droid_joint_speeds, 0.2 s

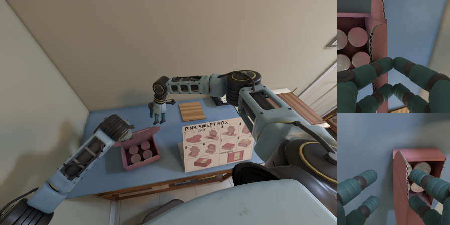R joints 78 36 -99 77 93 -64 -136, 537 -158 223, 1 20 -98, -100 8 1, 37, tips 18 -27 131, 19 26 131, -19 27 131, -19 -26 131. L joints 41 16 -62 102 18 -90 -121, 506 13 261, 50 -4 -87, 86 -7 50, 0, tips 19 6 131, 19 -7 130, -19 -7 129, -19 6 130. Torso joints 920. Base. Head -26 50. Camera 124 -34 796, 57 -28 -77, -44 -90 0

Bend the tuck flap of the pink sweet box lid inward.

[0.00, 0.00, 0.00, 0.00, 0.00, 0.00, 0.00, 0.67, 0.000, 0.000, 0.000, 0.000, 0.000, 0.000, 0.000, 0.000, 0.000, 0.000, 0.000, 0.000, 0.23, -0.05, 0.22, -0.04, 0.33, -0.23, -0.18, 0.99, 0.000, 0.038, 0.001, 0.000, -0.036, 0.007, 0.000, -0.038, 0.004, 0.000, 0.039, 0.006, 0.000, 0.000, 0.000, 0.00, 0.00, 0.00]
